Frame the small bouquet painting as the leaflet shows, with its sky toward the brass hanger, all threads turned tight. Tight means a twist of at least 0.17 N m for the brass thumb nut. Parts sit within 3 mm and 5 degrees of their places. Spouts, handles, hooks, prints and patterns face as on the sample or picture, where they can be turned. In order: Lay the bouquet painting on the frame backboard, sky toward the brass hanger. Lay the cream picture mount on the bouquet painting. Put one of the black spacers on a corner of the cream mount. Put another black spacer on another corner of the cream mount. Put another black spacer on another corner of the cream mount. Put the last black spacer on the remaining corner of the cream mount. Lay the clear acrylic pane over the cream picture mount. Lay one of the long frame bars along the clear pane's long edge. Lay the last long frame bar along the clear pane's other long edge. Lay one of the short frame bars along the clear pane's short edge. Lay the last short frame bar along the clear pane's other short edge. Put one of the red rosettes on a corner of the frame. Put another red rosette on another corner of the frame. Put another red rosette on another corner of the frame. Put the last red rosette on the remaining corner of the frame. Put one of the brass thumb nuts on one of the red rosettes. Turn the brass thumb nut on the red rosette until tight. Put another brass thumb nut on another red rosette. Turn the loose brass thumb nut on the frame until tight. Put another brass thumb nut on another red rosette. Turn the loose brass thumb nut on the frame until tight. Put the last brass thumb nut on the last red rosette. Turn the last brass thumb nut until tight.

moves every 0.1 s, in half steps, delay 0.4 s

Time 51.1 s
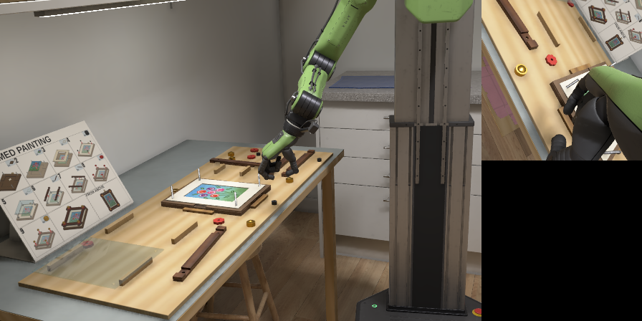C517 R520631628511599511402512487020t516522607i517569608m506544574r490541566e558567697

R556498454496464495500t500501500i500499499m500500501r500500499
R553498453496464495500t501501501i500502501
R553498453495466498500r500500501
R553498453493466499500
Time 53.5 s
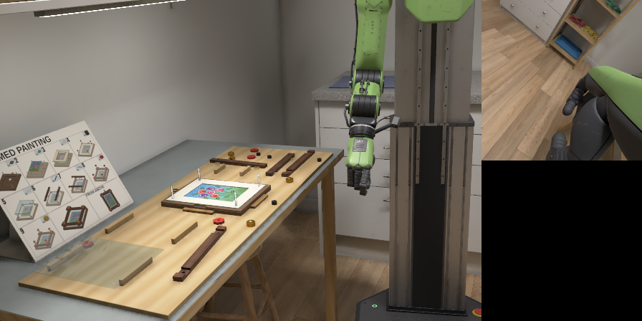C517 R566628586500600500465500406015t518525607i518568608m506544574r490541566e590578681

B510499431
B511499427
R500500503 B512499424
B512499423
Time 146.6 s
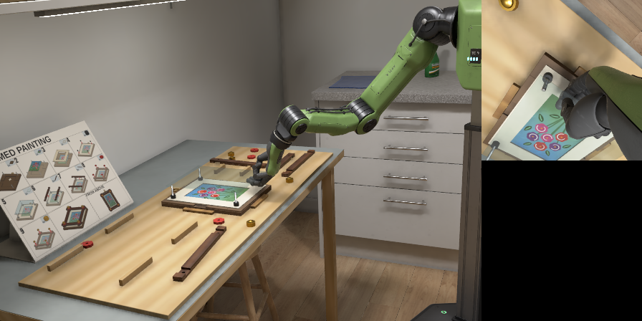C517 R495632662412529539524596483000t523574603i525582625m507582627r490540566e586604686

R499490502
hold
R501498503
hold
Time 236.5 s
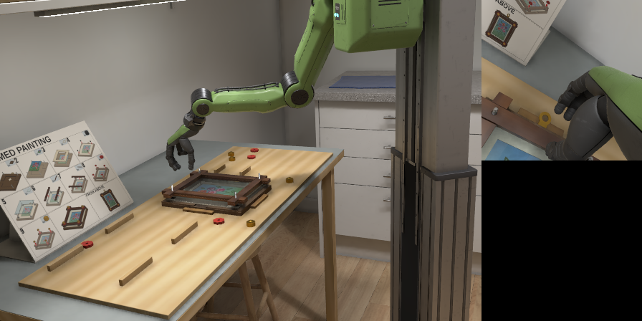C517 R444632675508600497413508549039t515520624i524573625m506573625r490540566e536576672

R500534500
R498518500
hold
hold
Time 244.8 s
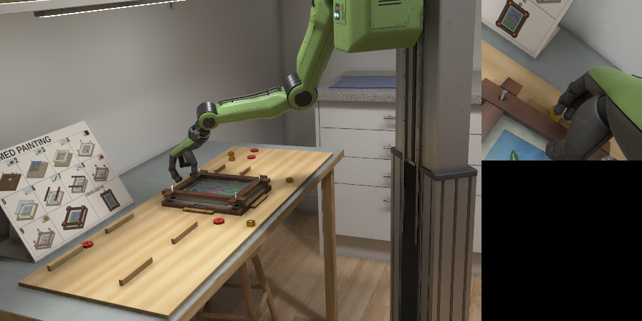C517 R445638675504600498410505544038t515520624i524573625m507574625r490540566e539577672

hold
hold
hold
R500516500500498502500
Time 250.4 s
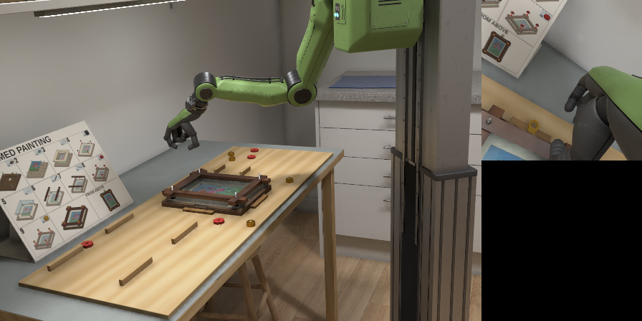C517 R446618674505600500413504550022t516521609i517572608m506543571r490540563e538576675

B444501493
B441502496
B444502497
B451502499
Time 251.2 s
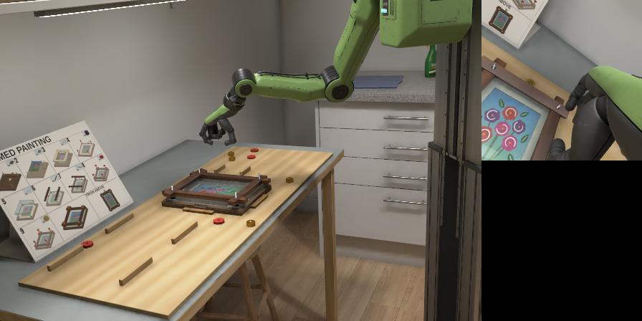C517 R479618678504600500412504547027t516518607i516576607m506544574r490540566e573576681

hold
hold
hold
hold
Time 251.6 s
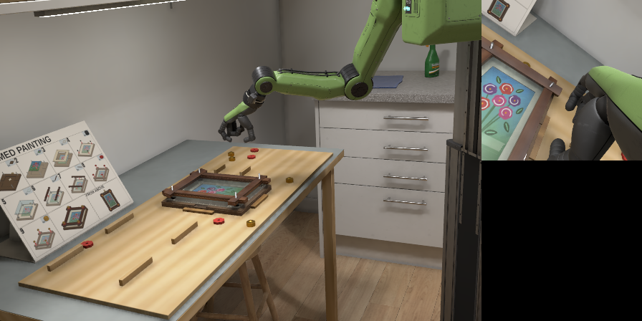C517 R488617680504600500412504548027t516518607i516576607m506544574r490540566e580576683

hold
hold
hold
hold
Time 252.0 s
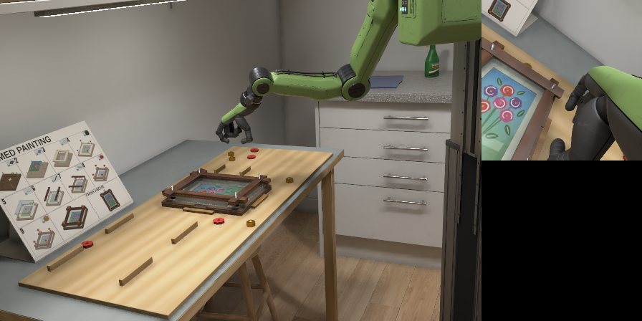C517 R487618680504600500412504547027t516518607i516576607m506544574r490540566e579576683

R496484482500496500500 B500500500
R487468460498490498500
R480452439498484498500
R478444429498480498500
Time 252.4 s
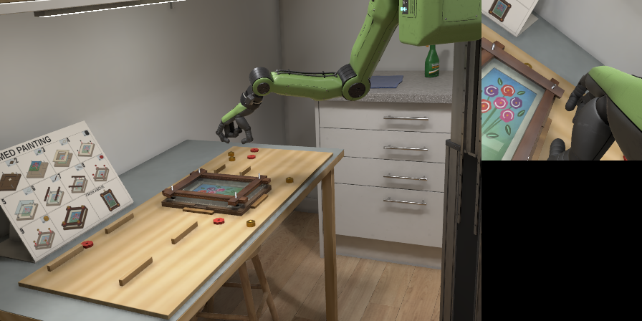C517 R487618679505600500412504547027t516518607i516576607m506544574r490540566e579576683

R480438423498478498500
R482434421498476498500
R482434421498474498500
R480436421498474500500
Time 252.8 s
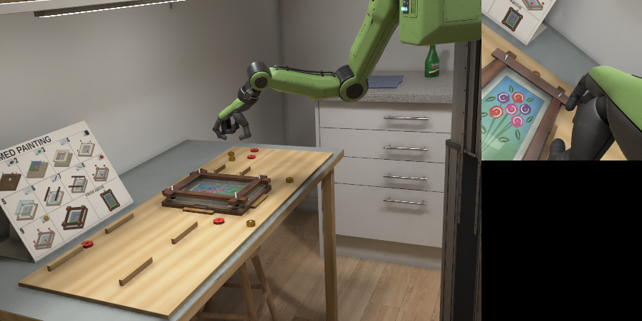C517 R484610670505600499408505539027t516518607i516576607m506544574r490540566e574576676

R480436421498474500500
R482434421498472502500
R484434422498472502500
R484434422498472504500
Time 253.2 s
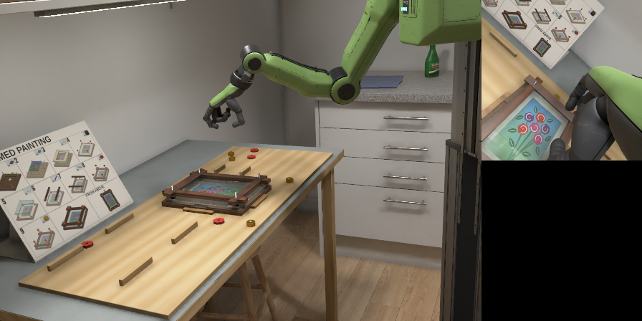C517 R480596654507600499403507522027t516518607i516576607m506544574r490540566e565574664

R486434422498470504500
R486436422500468504500
R488444422500468506500
R490462428500470508500
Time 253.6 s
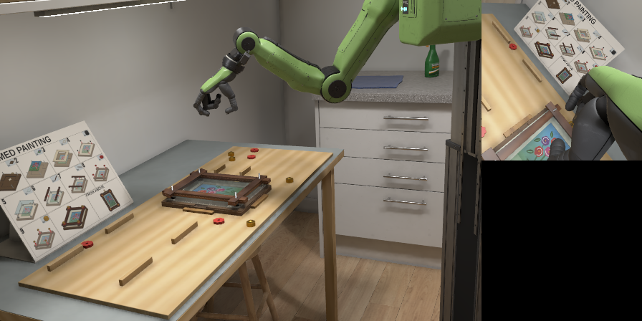C517 R476582637506600499400506501027t516518607i516576607m506544574r490540566e557570652

R495498452500480504500
R499528478500492502500
R500528494
hold
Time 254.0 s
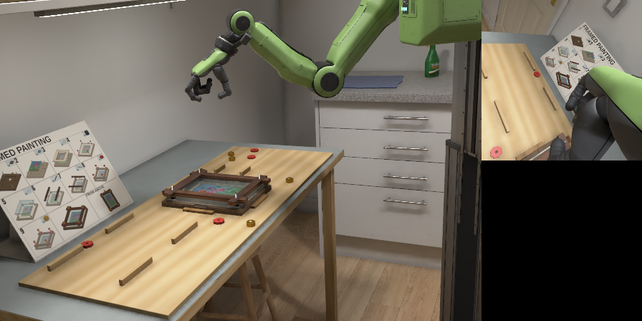C517 R473569620502600500403501478027t516518607i516576607m506544574r490540566e551564640

hold
hold
hold
R500504500
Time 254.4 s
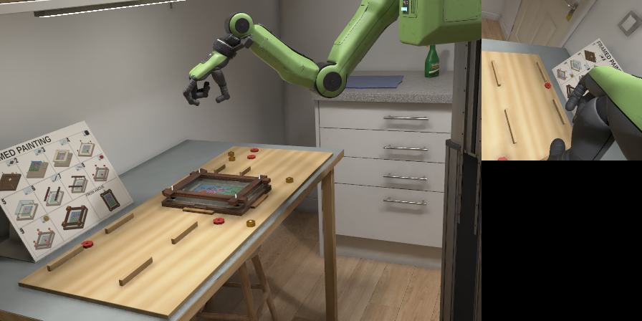C517 R472573616500600500404500471027t516518607i516576607m506544574r490540566e553565639

R500512500e500512500
R500520500e500522500
R500528500e498530500
R500534500e498536500
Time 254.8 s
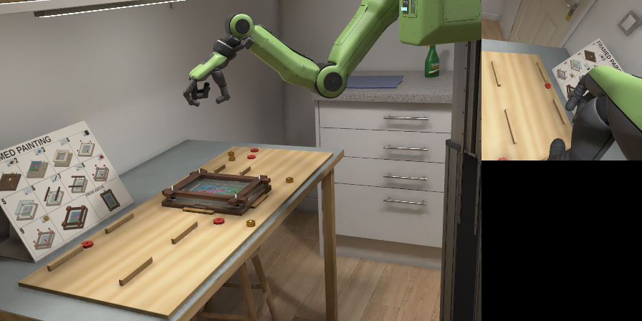C517 R472573616500600500404500472027t516518607i516576607m506544574r490540566e553565639

R500542500e500542500
R500548500e502544500
R500552500e504546500
R500550500e504546500
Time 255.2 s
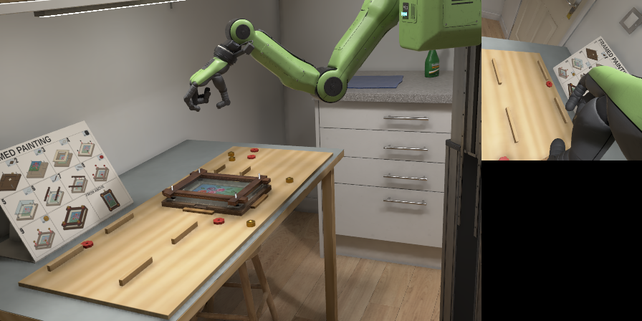C517 R472578616500600500404500472027t516518607i516576607m506544574r490540566e553571639

R500544500e500542500
R500540500e500542500
R500540500e500542500
R500542500e500542500
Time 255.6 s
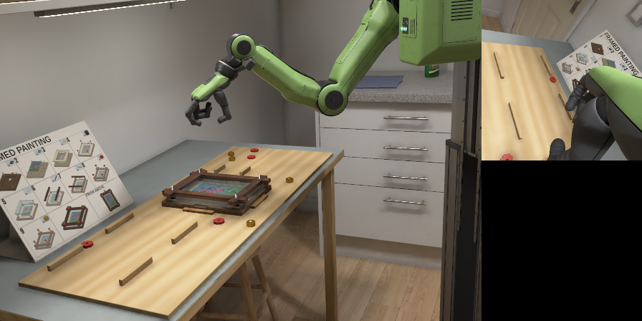C517 R472589616500600500404500472027t516518607i516576607m506544574r490540566e554581639

R500540500e500542500
R502542500e500542500
R500540500e500542500
R500542500e500542500
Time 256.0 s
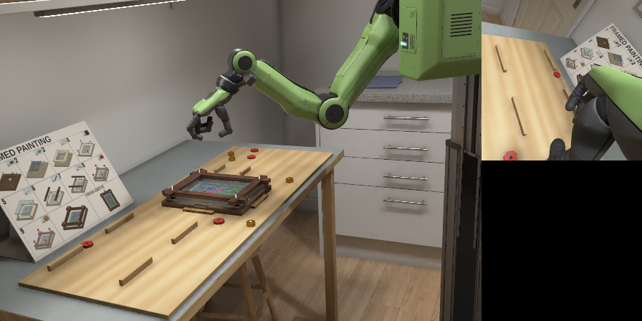C517 R472598616500600500404500472027t516518607i516576607m506544574r490540566e554590639

R500540500e500542500
R500544500e500542500
R500542498e500542500
R500542498e500542500
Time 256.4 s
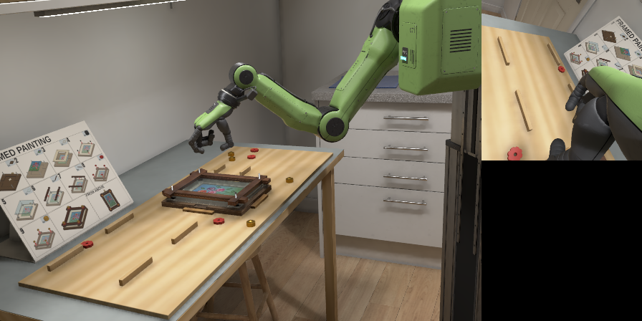C517 R472607616500600500404500472027t516518607i516576607m506544574r490540566e554600639

R500540500e500542500
R500540500e500542500
R500542500e500542500
R500542500e500542500
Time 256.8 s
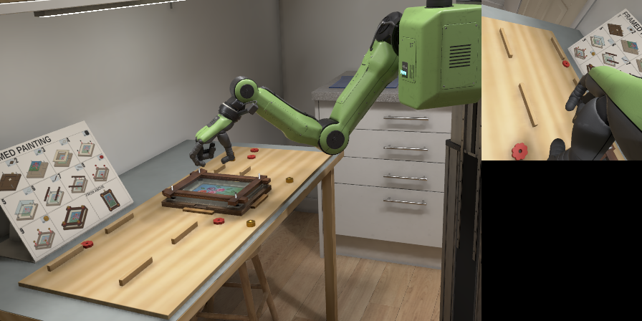C517 R472616616500600500404500472027t516518607i516576607m506544574r490540566e554609639

R502542500e500542500
R502540500e500542500
R500540500e500540500
R500540500e500540500
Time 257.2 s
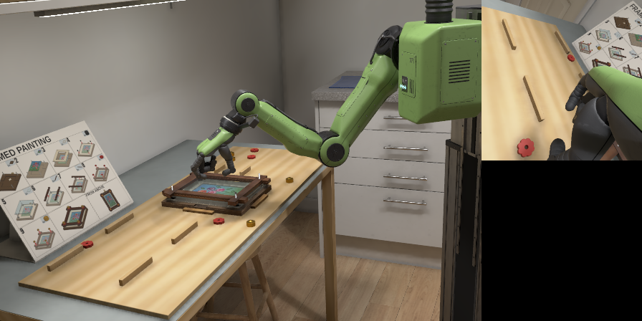C517 R472625616500600500404500472027t516518607i516576607m506544574r490540566e554618639

R500540500e500540500
R500538500e498540500
R500540500e498540500
R500538500e498540500
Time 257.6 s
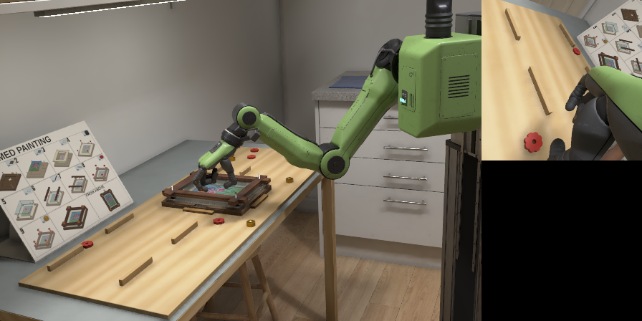C517 R472634616500600500404500472027t516518607i516576607m506544574r490540566e554627639

R500532500e496538498
R500524498e494530498
R500516498e498518498
Re500508500
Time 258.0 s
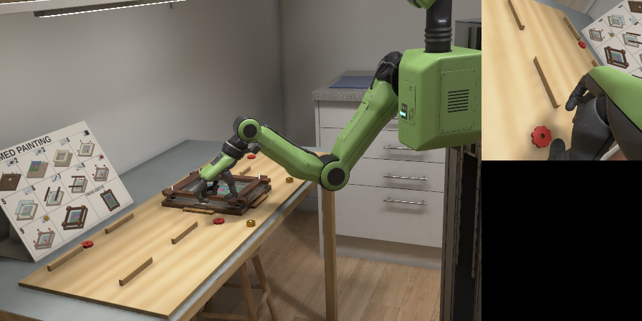C517 R472643616500600500404500472027t516518607i516576607m506544574r490540566e554636639

hold
hold
hold
hold
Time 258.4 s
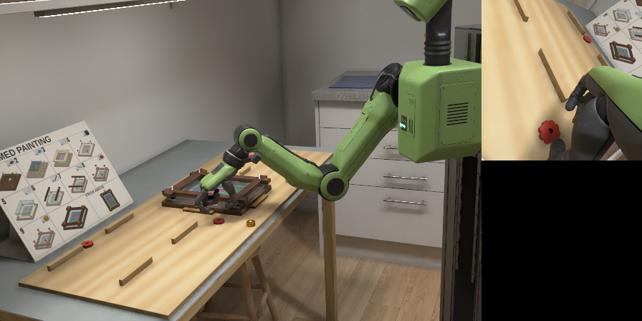C517 R472648616500600500404500472027t516518607i516576607m506544574r490540566e553640639

R500520500
R498538498
R498542498
R500532498
R500518500
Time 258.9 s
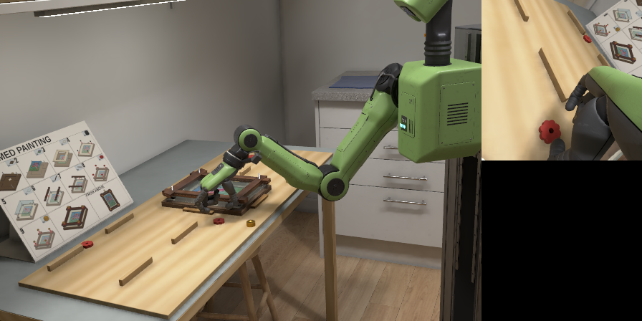C517 R472649616500600500404500472027t516518607i516576607m506544574r490540566e554640639

hold
hold
hold
Rt501505500i501496501
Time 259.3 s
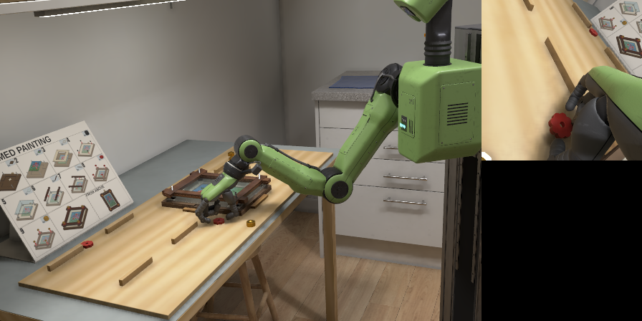C517 R472656615500600500404500472027t516518607i516576607m506544574r490540566e557643639

hold
Ri500495501
Ri500495500
Ri500495500
Rt499498500i501495500
Rt499496500i500497500
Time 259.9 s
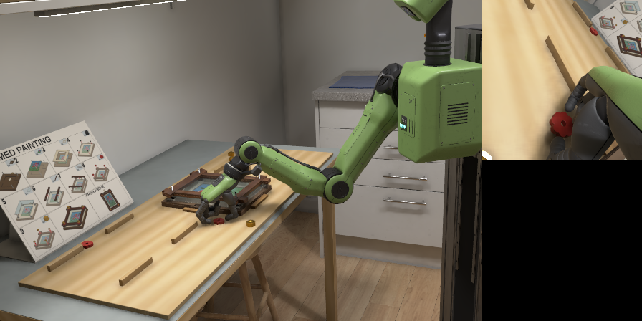C517 R472656616500600500404500472021t517522607i517572608m506544574r490540566e557643639

Rt500502499i501498499
Rt500505499i500497498m500500497r500500497
hold
R500488500t500504499i500496499m500500497r500500497
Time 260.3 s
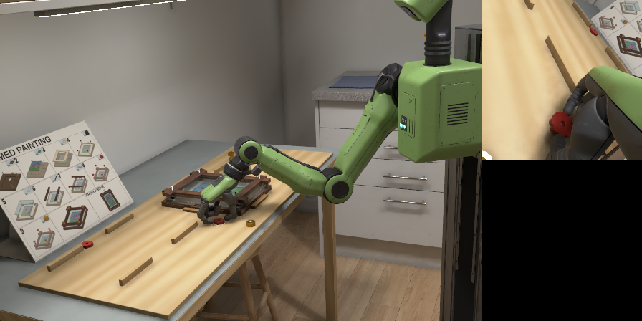C517 R472656616500600500404500472019t517522607i517567608m506544574r490540566e557643639

R500464500m500500497r500500497
R508444512500504500500m500500497
R523438539500512500500m500500497r500500497
R536440561500518500500m500500497r500501497
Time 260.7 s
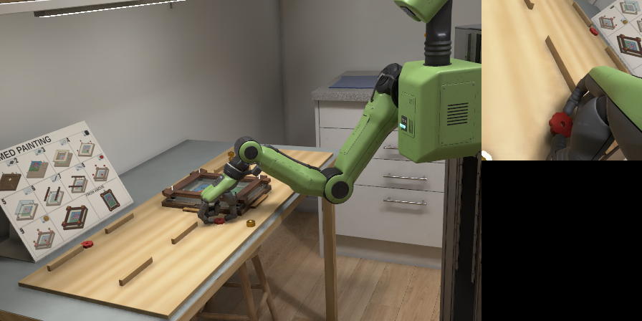C517 R472656616500600500404500472017t517523607i517567607m506544571r490540563e556642639

R546444567500522500500
R546460559500522498500m500500497r500501498
R539486545500516498500
R523502527502510498500
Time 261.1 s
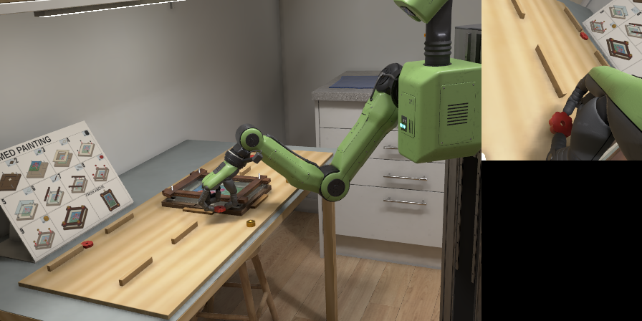C517 R475644621500600500403500477016t517525607i517567608m506544568r490540560e554641643

R510504512
hold
R500500500500500500500
hold
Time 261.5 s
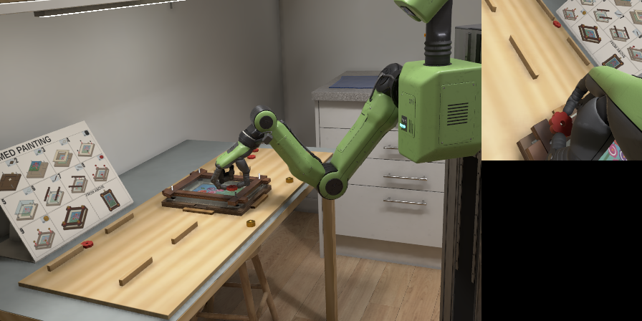C517 R484638632500600500400500491016t517525607i517567608m506544565r490542558e555643650

R500504500
R498510500
R498514502
R500516502
R500512500
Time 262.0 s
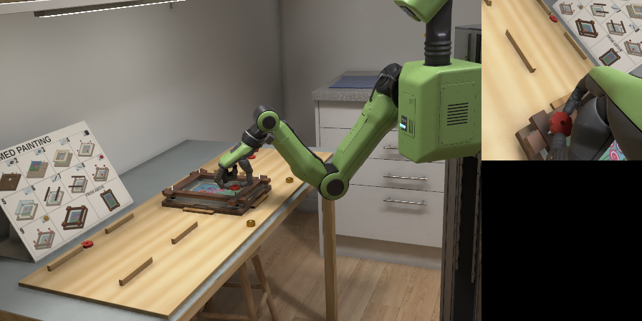C517 R485638633500600500400500492016t517525607i517567608m506544565r490542558e556643650

hold
hold
R500500500
hold
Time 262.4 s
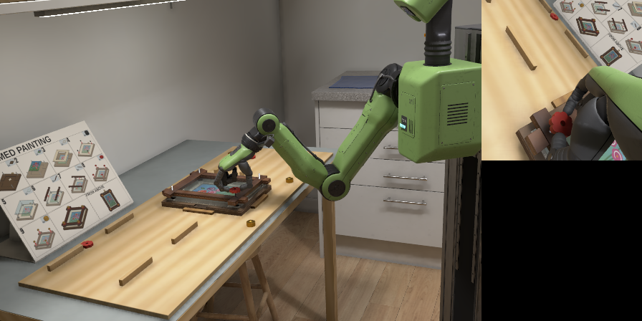C517 R485641633500600500400500492016t517525607i517567608m506544565r490542558e557645650

R500508500
R500520500
R500520500502498500500
R500510500504492500500
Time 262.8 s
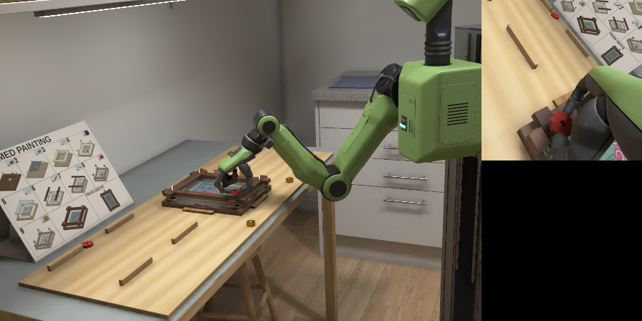C517 R485641633500600500400500492016t517525607i517567608m506544565r490542558e557645650

R500502500506490502500
R500500500508488502500
R500500500508488500500
R500500498506490500500
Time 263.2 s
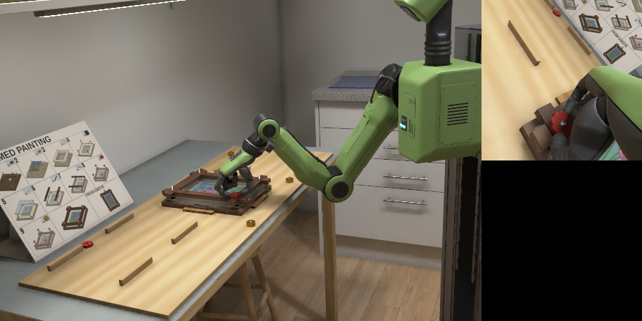C517 R485644633500600501400500490016t517525607i517567608m506544565r490542558e559646651

R500500498504494500500
R500500500
hold
hold
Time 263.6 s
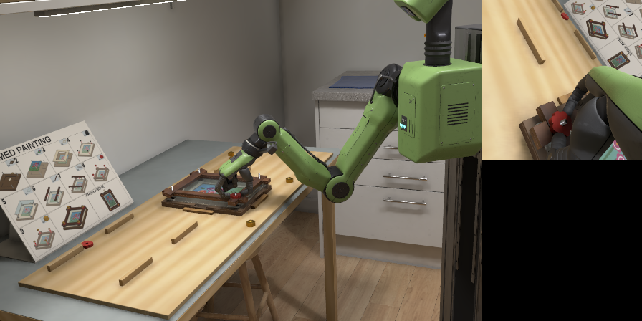C517 R485644634499600507402500482016t517525607i517567608m506544565r490542558e559646650

Rt499501499i500497499
Rt499500500i500499500
Rt500498500i500502500
Rt500497500i500503500
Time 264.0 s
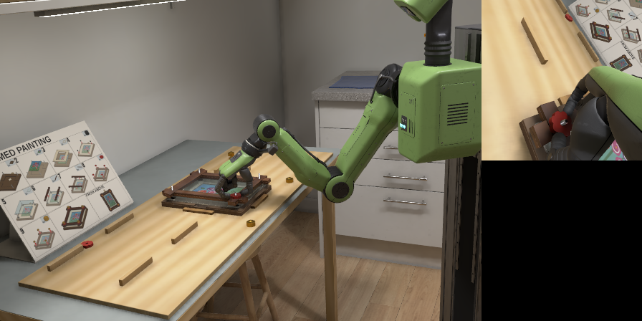C517 R484645634499600508402500480016t517525607i517567608m506544565r490542558e559646650

Rt500496500i500504500
Rt499494500i499507499m500500502r500499502
Rt499496500m500500506r500499505
Rm500500506r500499506
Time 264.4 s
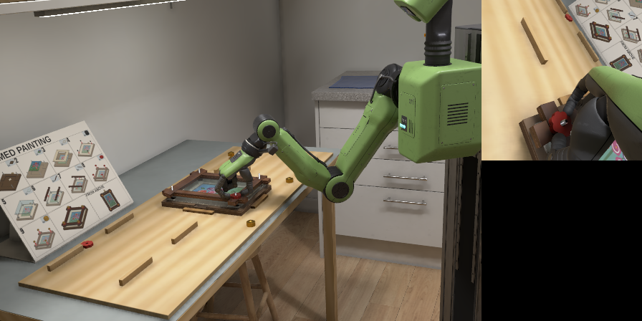C517 R485644634499600508402500480018t517523607i517569608m506544565r490542558e559646650

Rm500500506r500500506
Rm500500504r500500504
R500490500m500500503
R500474500m500500502
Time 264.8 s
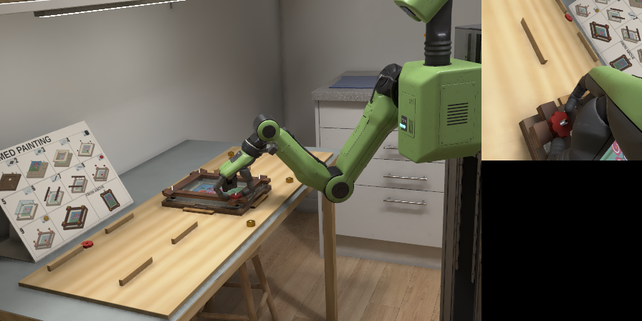C517 R484645634499600508402500480027t516518607i516575607m506543568r490541561e559646650

R500464500
R500464500
R500474500
hold
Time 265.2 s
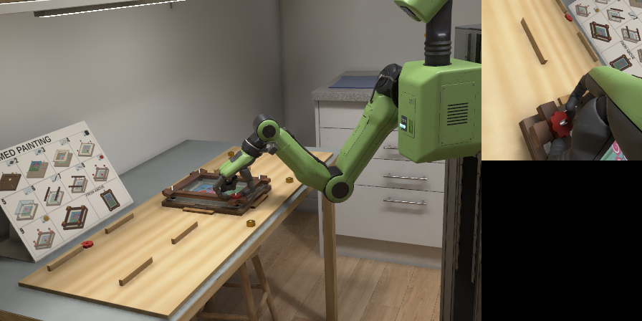C517 R485643634499600508402500480027t516518607i516576607m506543573r490540566e558645650

hold
R500500500
hold
R500496500
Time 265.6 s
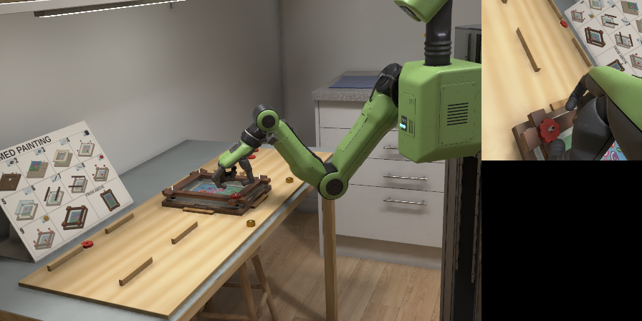C517 R484637634499600508402500480027t516518607i516576607m506543574r490540566e554642649

R500484500e500486500
R500468500e500470500
R500454498e498458500
R502446498e494454498
R500450500e496456500
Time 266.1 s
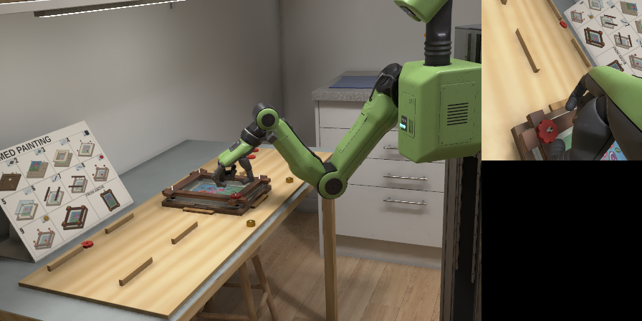C517 R484635634499600508402500480027t516518607i516576607m506543574r490540566e554641649

R500458500e500460500
R500462500e502462500
R500462500e502462500
R500462500e502462500
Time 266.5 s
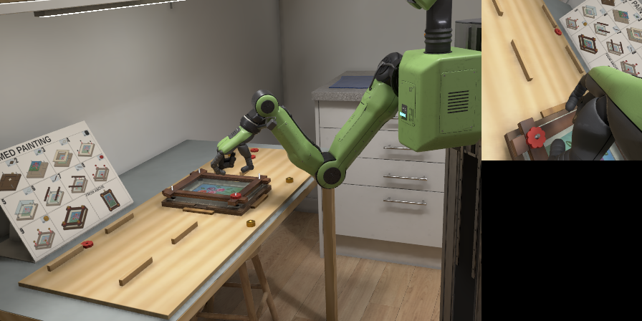C517 R485624633499600508402500480027t516518607i516576607m506543574r490540566e553631649

R500470500e508466502
R500484500e510478502
hold
hold
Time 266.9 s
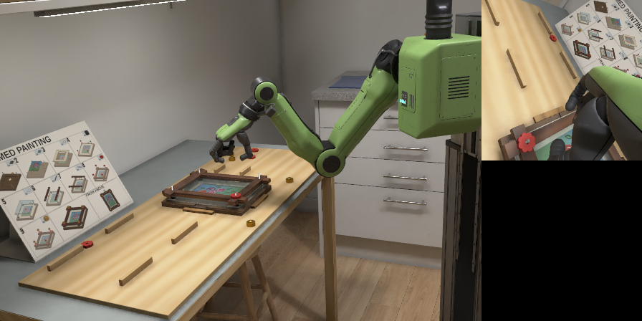C517 R485616634499600508402500480027t516518607i516576607m506543574r490540566e553623649

hold
hold
R500504516500508498500
R497512536500518494500
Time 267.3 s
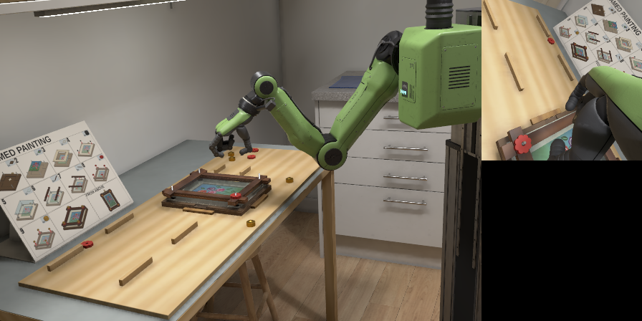C517 R485614634499600508402500480027t516518607i516576607m506543574r490540566e554620649

R496516556500528492500
R496518566500534490500
R498518570500536490500
R500516572500536492500
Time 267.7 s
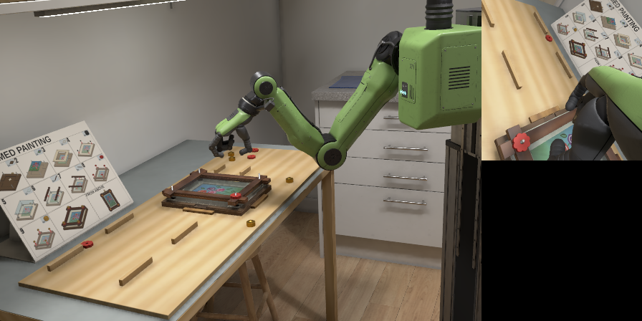C517 R484615637501600508401502487027t516518607i516576607m506543574r490540566e554620652

R500514572502536494500
R500514572502536494500
R500514574502536494500
R500514574502536496500
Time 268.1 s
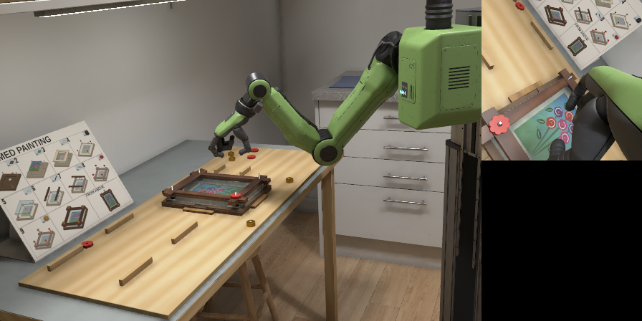C517 R484619652510599506401509513027t516518607i516576607m506543574r490540566e554619663

R500514574502538496500
R502514574504538498500
R504514576504536498500
R504514576504536498500
